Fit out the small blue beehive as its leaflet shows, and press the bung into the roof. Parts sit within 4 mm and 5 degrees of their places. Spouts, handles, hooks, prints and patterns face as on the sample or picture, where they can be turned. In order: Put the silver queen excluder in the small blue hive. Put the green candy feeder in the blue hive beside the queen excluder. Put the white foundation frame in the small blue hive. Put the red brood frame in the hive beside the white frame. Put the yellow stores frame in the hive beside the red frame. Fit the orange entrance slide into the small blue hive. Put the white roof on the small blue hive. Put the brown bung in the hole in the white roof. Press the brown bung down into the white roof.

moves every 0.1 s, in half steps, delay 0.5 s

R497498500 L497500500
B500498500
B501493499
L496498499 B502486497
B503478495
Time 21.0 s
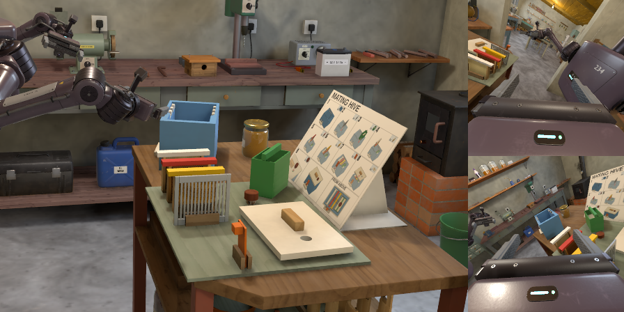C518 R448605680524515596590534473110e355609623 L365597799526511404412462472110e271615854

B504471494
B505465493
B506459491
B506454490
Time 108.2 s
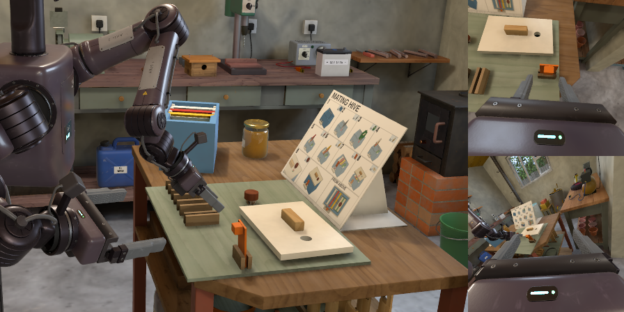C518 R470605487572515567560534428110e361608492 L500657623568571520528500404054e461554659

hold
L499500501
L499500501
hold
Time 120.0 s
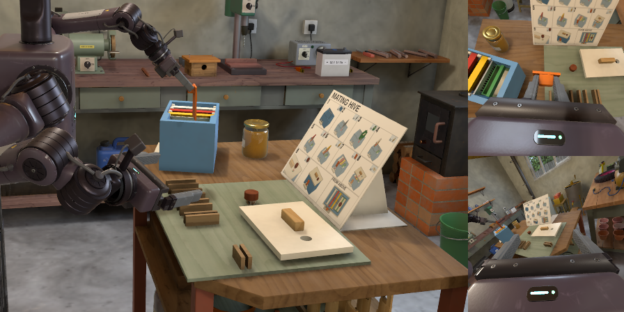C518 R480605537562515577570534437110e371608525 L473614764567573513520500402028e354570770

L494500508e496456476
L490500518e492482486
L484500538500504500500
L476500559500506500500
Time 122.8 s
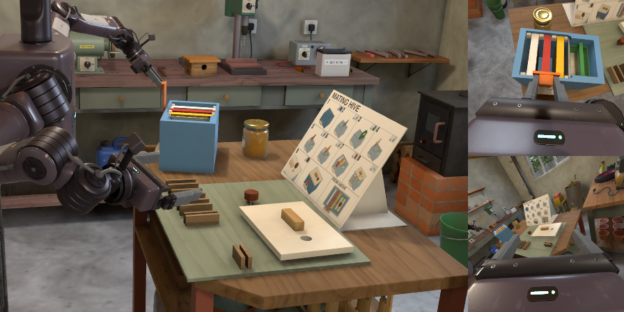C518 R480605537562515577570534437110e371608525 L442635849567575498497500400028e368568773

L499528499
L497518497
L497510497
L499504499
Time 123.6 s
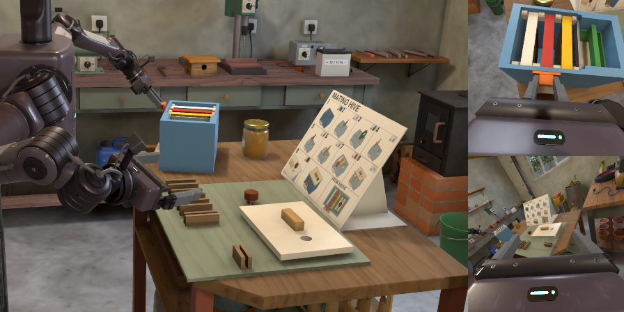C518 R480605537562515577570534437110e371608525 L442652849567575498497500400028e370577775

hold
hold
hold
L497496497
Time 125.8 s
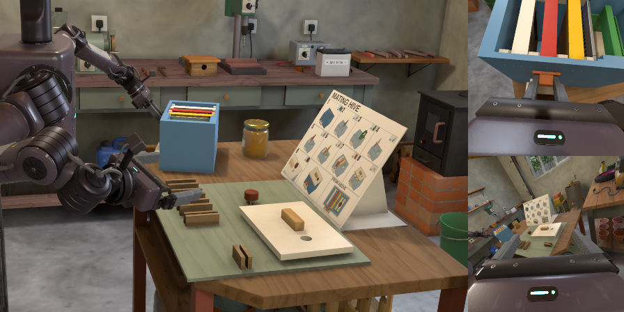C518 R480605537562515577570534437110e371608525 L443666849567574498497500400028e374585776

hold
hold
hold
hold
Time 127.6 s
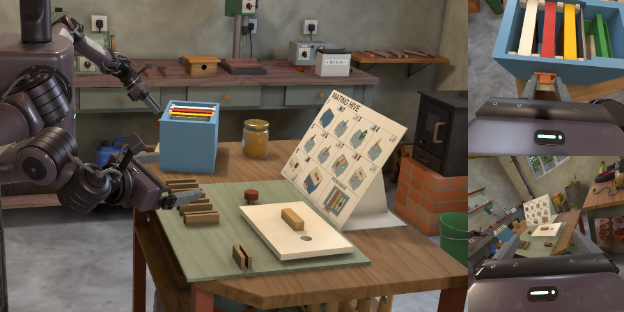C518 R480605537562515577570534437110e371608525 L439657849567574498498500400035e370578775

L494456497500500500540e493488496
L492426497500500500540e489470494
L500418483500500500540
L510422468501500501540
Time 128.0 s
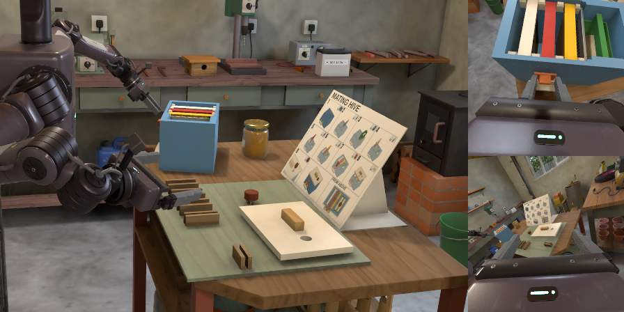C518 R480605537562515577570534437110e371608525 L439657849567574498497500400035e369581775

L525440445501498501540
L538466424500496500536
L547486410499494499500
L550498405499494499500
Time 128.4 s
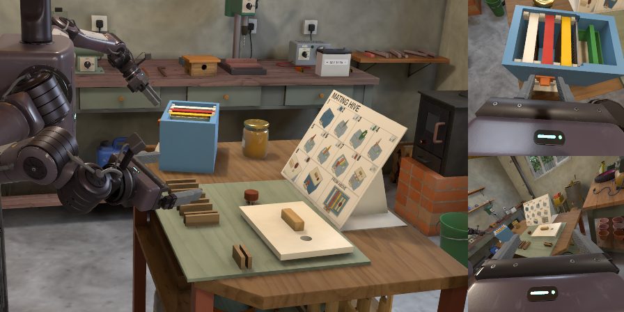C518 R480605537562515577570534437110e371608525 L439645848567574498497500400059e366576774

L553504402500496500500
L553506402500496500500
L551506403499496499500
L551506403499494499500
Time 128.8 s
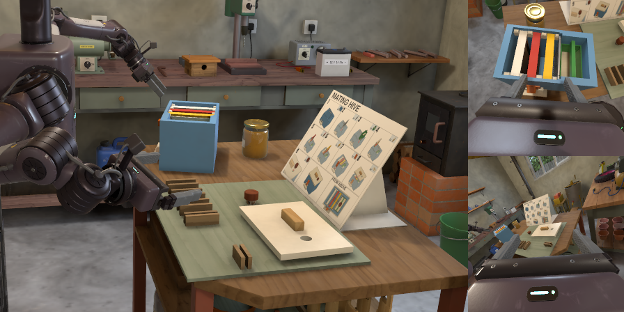C518 R480605537562515577570534437110e371608525 L447636833567574501501500400075e355569770

L551506403500494500500
L551506403500496500500
L550506405500496500500
L551506406500496500500
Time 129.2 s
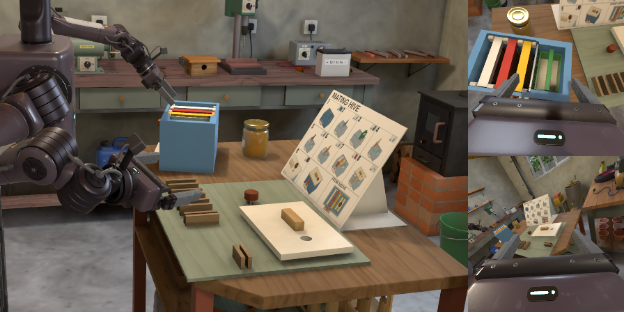C518 R480605537562515577570534437110e371608525 L459638812567574503504500400110e351568768

L550506405500494500500
L550506405499494499500
L550506405499496499500
L551508406500496500500
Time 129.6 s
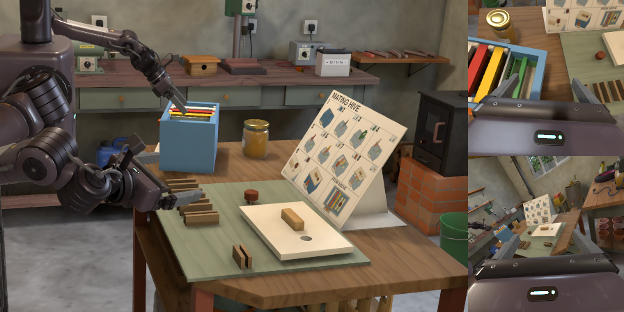C518 R480605537562515577570534437110e371608525 L471639791567574506509500400110e353570769

L551508406500494500500
L551506406500494500500
L551504406500494500500
L550506405500496500500e609570483
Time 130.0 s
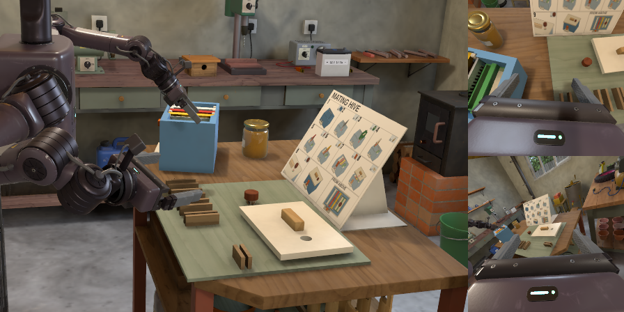C518 R480605537562515577570534437110e371608525 L482641770567574509513500401110e362580774

L550506405500496500500e612558472
L550506405500494500500e617548462
L550508405500494500500e614534454
L550506405500494500500e611508451
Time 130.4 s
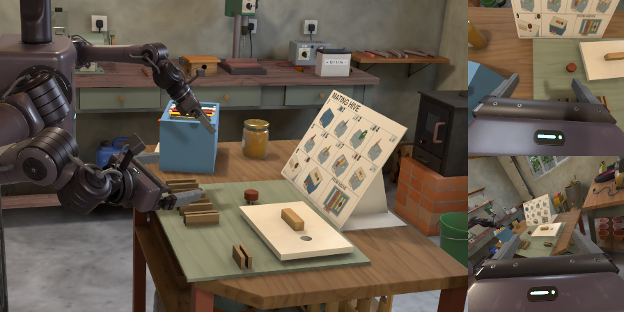C518 R480605537562515577570534437110e371608525 L494643749566574512517500402110e382598775

L550506405e604478452
L550506405500496500500e601462447
L548506406500494500500e597458437
L548506406499494499500e589454428
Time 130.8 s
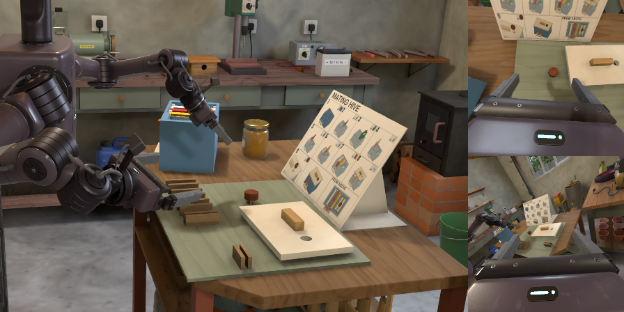C518 R480605536562515577570534437110e371608525 L506645728565574514521500402110e407608767

L548508409499494499500e581448419
L550510410500494500500e575454411
L550516416500496500500e560482406
L547528422500496500500e547508410
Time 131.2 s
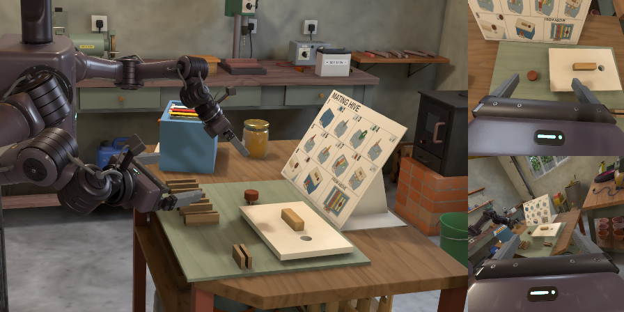C518 R480605536562515577570534437110e371608526 L518646706565574517525500403110e430602755

L545544434e534516420
L543556447499498499500e522530431
L537566464499498499500
L530570479
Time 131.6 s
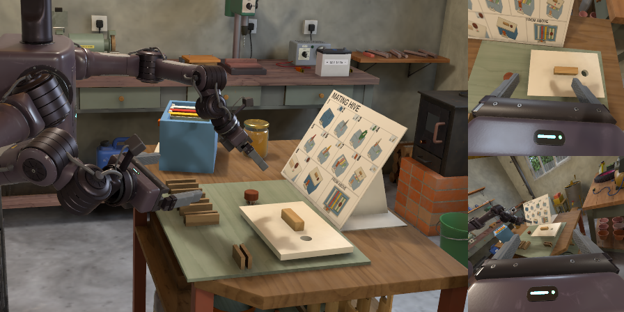C518 R480605536562515577570534437110e371608526 L529649686564574520529501404110e446593736

L523562492
L514550500
L506536503
L503522503
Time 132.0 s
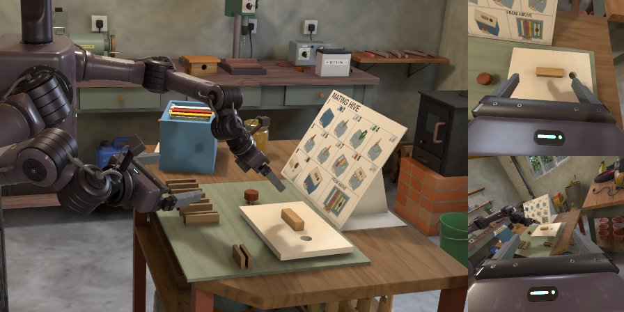C518 R480605536562515577570534437110e371608526 L540661674563574522532501405110e451598720

L501514501
L499508501
L499506501
L499504504500498500500
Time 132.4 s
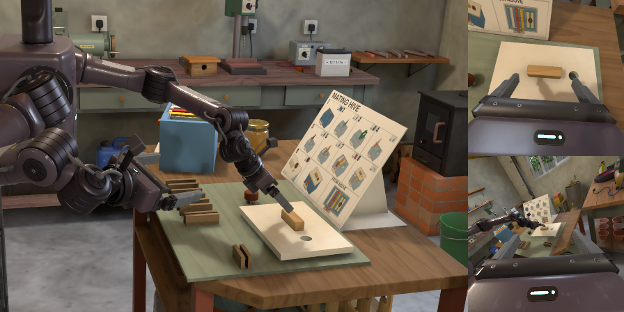C518 R480605536562515577570534437110e371608526 L544672673564574522532500405110e451603716

hold
hold
hold
hold
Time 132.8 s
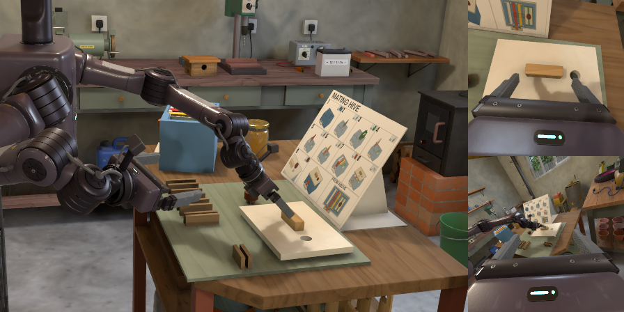C518 R480605536562515577570534437110e371608526 L545675673564574521532500405110e451604715

hold
L497498506
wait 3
L501504504
L508512509
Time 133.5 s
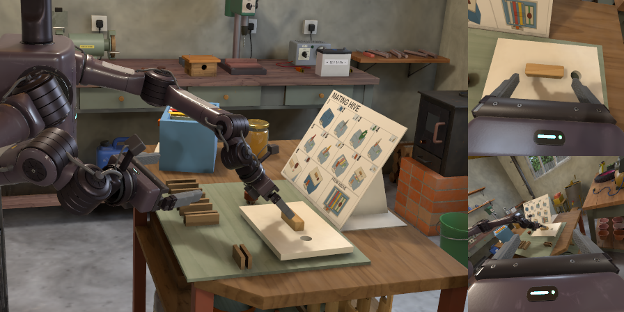C518 R480605536562515577570534437110e371608526 L545675673563574522532500405110e451604715

L518522513
L524530516
L525532515
L522530512
L517522509
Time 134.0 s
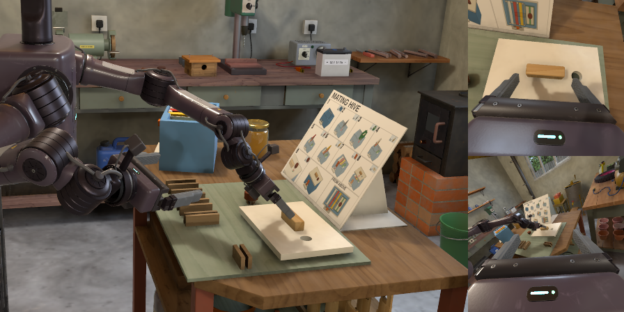C518 R480605536562515577570534437110e371608526 L545676674563574522532500405110e451604714

L513514507
L504506504
hold
hold
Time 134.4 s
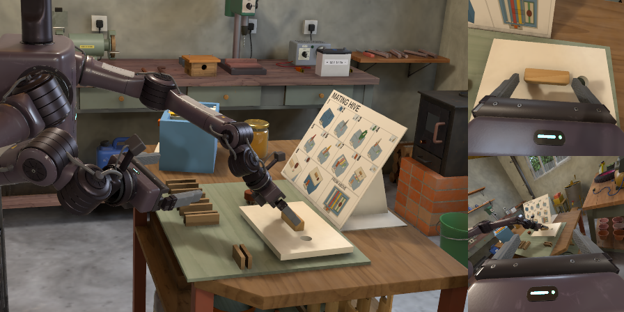C518 R480605536562515577570534437110e371608526 L550682676563574522533501405110e451606710

L496498501499500499460
L496498501500500500460
L497498503500500500460
hold
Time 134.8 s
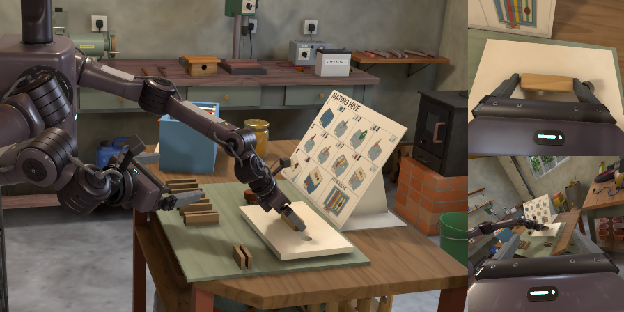C518 R480605536562515577570534437110e371608526 L554686678563574522532500405110e451608706

hold
L496498501
hold
hold
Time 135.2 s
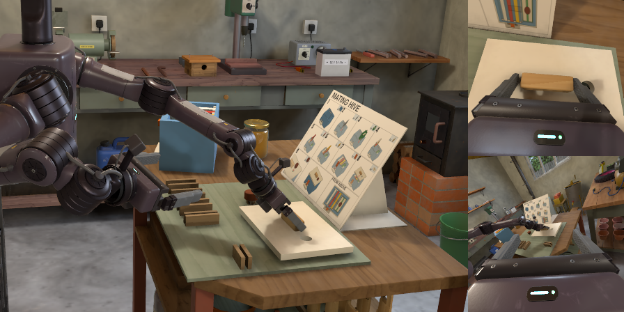C518 R480605536562515577570534437110e371608526 L554686678563574522532500405110e451608707

L496498504500500500460
L497498503500500500490
L497496503500500500490
L497486503500500500490
L497472503
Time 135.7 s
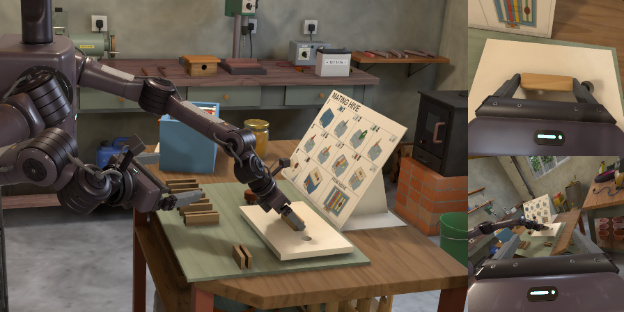C518 R480605536562515577570534437110e371608526 L554686677564574522532500405098e451608707

L499442501
L497418500
L494398500
L493392501
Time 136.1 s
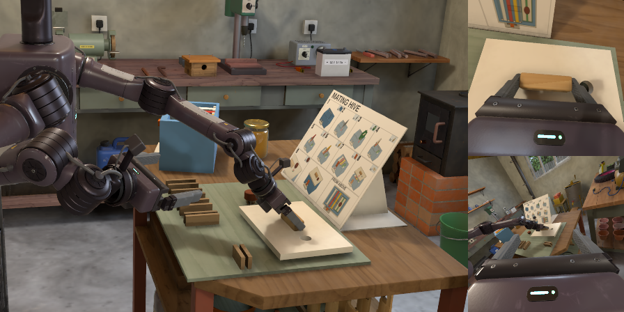C518 R480605536562515577570534437110e371608526 L554686678563574522532500405098e451608707

L494390506
L493394515
L484400532499502499500
L474408550499504499500
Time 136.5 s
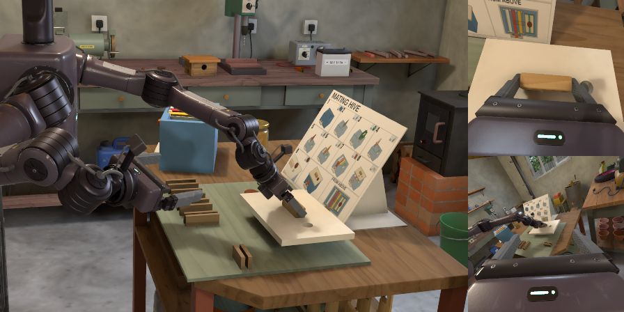C518 R480605536562515577570534437110e371608526 L554674678563574522532500405098e452603710

L463424569500504500500
L455442583501504499500
L450464593500506497500
L447482598499506499500
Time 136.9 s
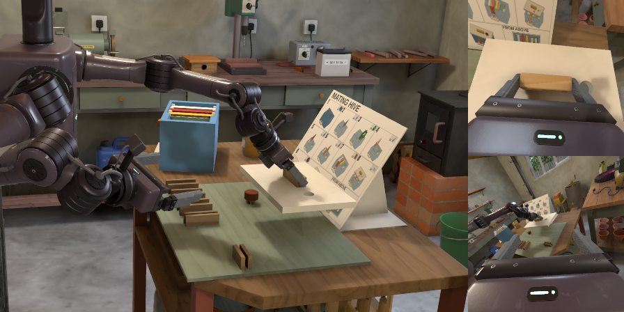C518 R480605536562515577570534437110e371608526 L552649681563575521532500405098e452592718

L447492601500506500500
L449494600500506500500e434498581
L449494600500504500500e431498575
L446494600501504499500e424504571
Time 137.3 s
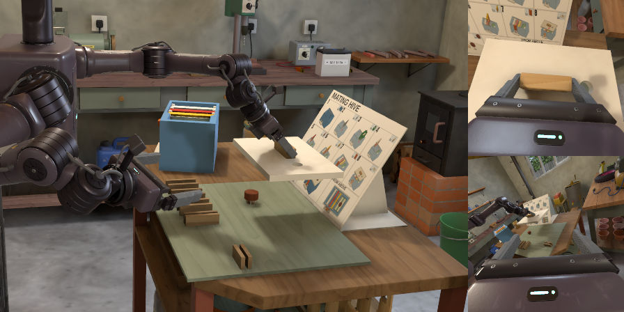C518 R480605536562515577570534437110e371608526 L543638698564574518527500404098e445588738

L445496598501506499500e418504565
L446494600499506499500e413500554
L449494600499504499500e416500545
L449496600500504500500e419500540
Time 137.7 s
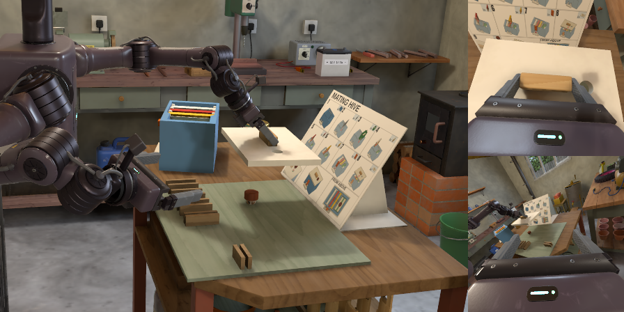C518 R480605537562515577570534437110e371608526 L533637720565575515523500403098e430588757

L447498598500506500500e419502528
L447494598501504499500e419500525
L447494598501504499500e426496516
L449494597500504500500e433496512
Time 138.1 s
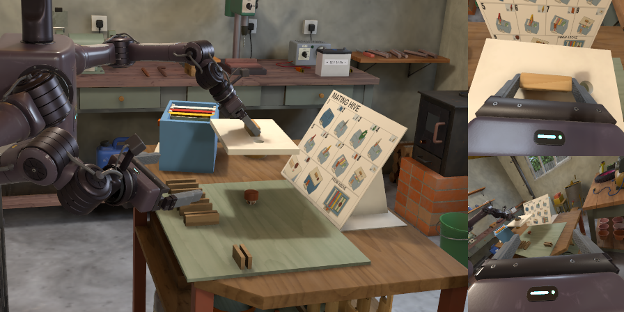C518 R480605537562515577570534437110e371608526 L522637741566574512518500402098e410588769

L447496598500504500500e436498509
L447494598501504499500e443494505
L447494598501504499500
L447496598500504500500
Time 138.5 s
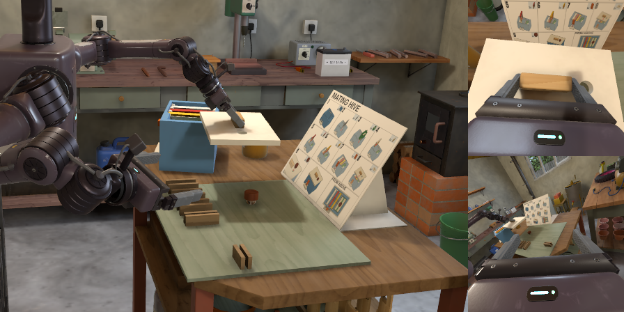C518 R480605537562515577570534437110e371608525 L511637763566574509513500401098e392588775

L447496598500504500500
L447494595501504499500
L447494595501504499500
L449494597500504500500
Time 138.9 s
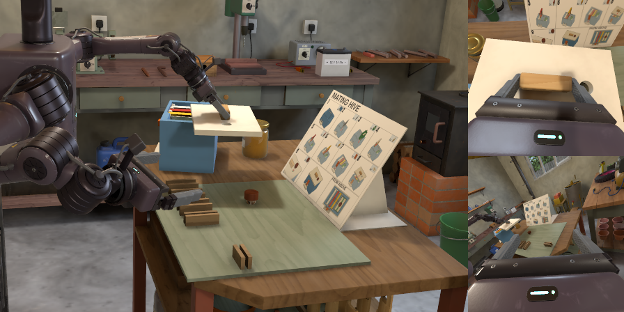C518 R480605537562515577570534437110e371608526 L500637785567574506509500400098e379587776

L449494597500504500500
L449496594501504499500
L453496584501504499500
L458498574
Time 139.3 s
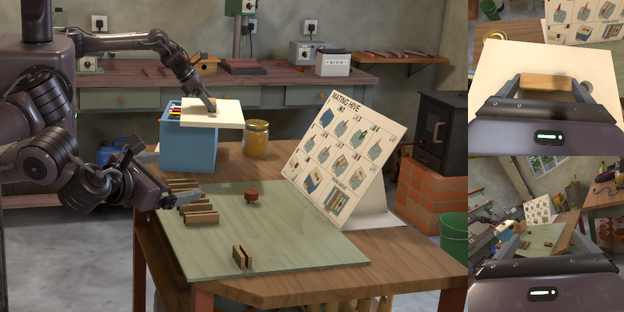C518 R480605537562515577570534437110e371608525 L489637807567574503504500400098e373587776

L469500555500502500500
L478502538500502500500
L485502522
L488502514
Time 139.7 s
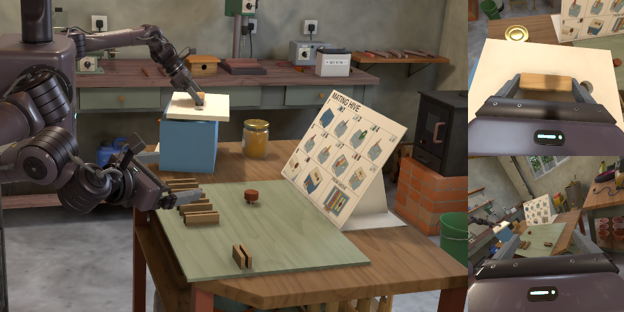C518 R480605537562515577570534437110e371608525 L478638828567574500500500400098e377587776

L491500506
L496500499
L496500499500502500500
L497496497
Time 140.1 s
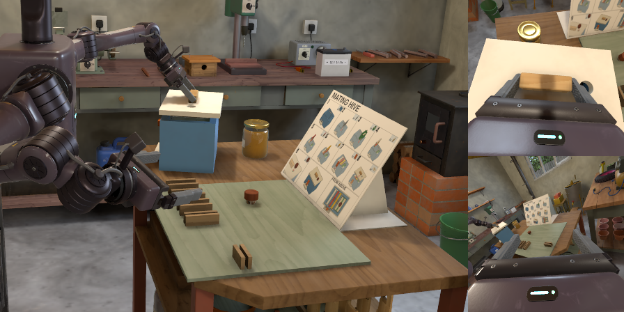C518 R480605537562515577570534437110e371608525 L473639838567574499498500400098e385587776

hold
hold
hold
L496494496
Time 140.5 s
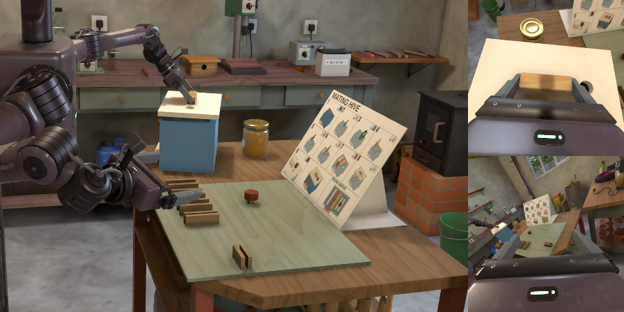C518 R480605537562515577570534437110e371608526 L472641839567575498497500400098e388587775

hold
L497496494500500497500
L497498491
L494502491
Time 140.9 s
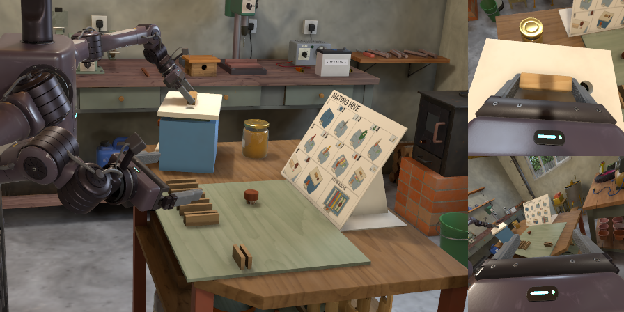C518 R480605537562515577570534437110e371608526 L473641839566575498497500400098e388587775

L494506491
L496508493
L497508494
L497506497500500500510
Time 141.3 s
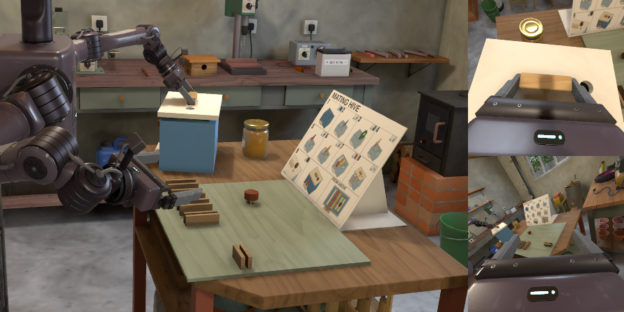C518 R480605537562515577570534437110e371608526 L473642839567574498497500400098e386587776

L497500497500500500506
hold
hold
hold
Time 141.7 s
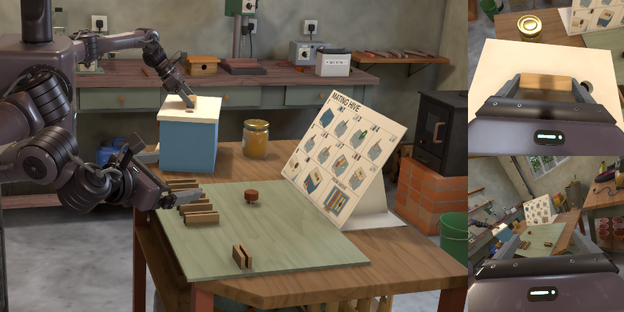C518 R480605537562515577570534437110e371608525 L472645838567574498497500400098e384588776

hold
hold
hold
hold
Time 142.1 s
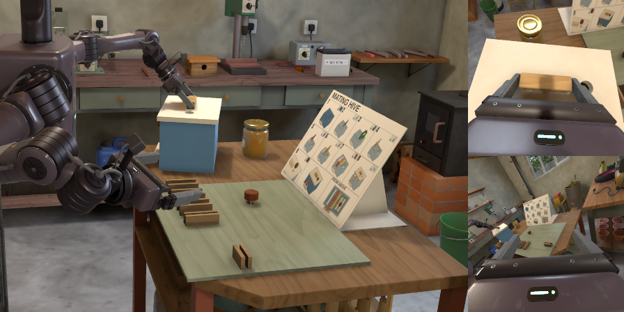C518 R480605537562515577570534437110e371608525 L472645838567574498497500400108e385589776

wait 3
L499498496
L499498493
hold
hold
L499498499
hold
